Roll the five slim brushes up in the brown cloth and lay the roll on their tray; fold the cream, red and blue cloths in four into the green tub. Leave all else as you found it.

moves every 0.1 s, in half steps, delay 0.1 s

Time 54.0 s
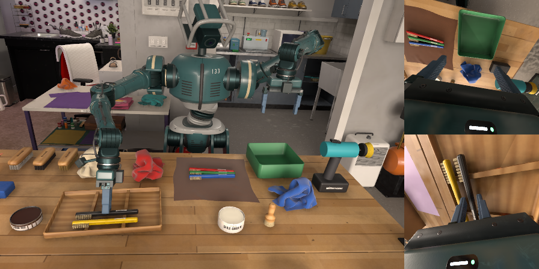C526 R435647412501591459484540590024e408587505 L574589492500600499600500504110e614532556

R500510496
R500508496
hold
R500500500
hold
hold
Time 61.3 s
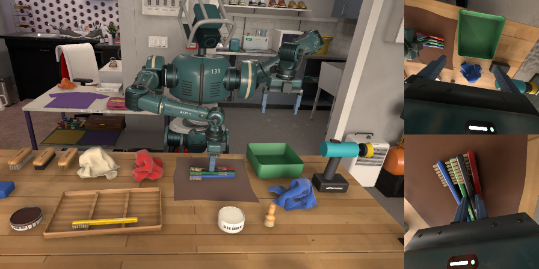C526 R516648482500600500499500600018e442584496 L574589492500600499600500504110e614532556

hold
hold
hold
R499492498
R497480499
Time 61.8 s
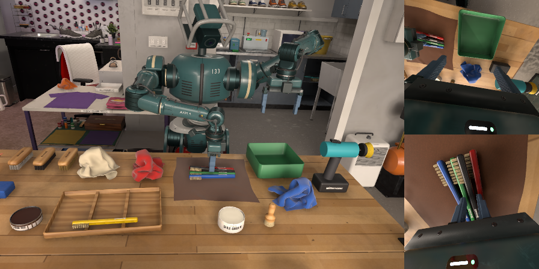C526 R516648482500600500498500600024e442584496 L574589492500600499600500504110e614532556

R497466499
R497458499
R494460496
R485470491
R477476486497500499500
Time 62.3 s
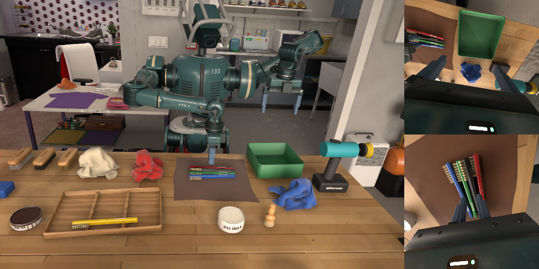C526 R514639481500600499498501600024e441580496 L574589492500600499600500504110e614532556

R468478481496500500500
R456478475494498501500
R448480471494496501500
R441482465492496501500e448482510
R435482461491498500500e447480513
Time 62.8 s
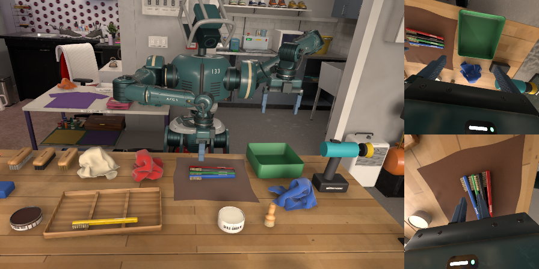C526 R503633475500600494496506600024e431577497 L574589492500600499600500504110e614532556

R430484459489498500500
R426484456489496500500
R427486453489496500500
R428488451489496500500
R429490453487496501500
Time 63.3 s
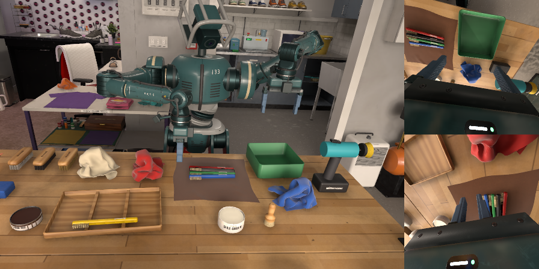C526 R483629462501599484493516599024e416574501 L574589492500600499600500504110e614533556

R431490452487498501500
R435494452489498500500
R442496453489498500500e467494519
R447500453489496500500e472496517
R452502451489498500500
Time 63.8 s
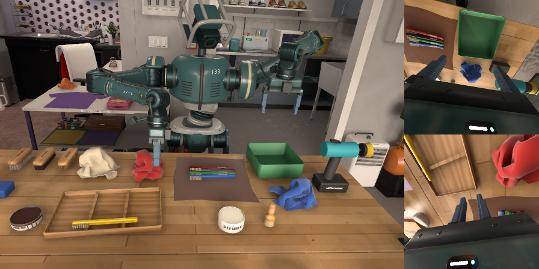C526 R466627449501596474490526596024e404574506 L574589492500600499600500504110e614533556

R452508449487498501500
R452508445487498501500
R450512441487498501500
R451516438485498500500
R451518438485498500500
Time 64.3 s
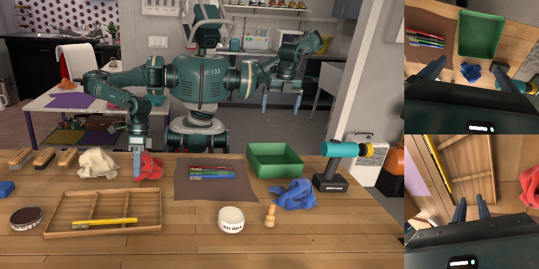C526 R452629434501593463488537592024e400576509 L574589492500600499600500504110e614532556

R453520438486498502500
R458522440487498501500
R464524442487498501500
R468522446487498501500
R472522451489498500500e514514492
